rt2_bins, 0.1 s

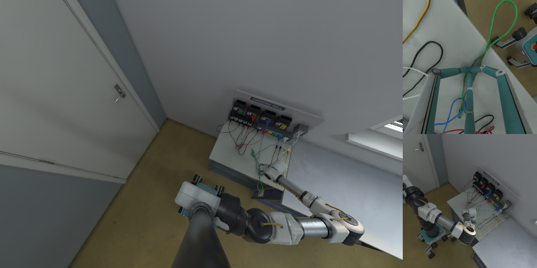R 417 -355 772, 7 2 -100, -28 96 0, 2, tips 0 -8 199, 5 4 199, -7 4 200. Base. Camera 34 17 1943, 38 18 -91, 41 -91 0

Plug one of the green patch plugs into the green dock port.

0 121 125 128 128 127 117 243 128 127 128 128 128 128 128 128 128 128 128 128
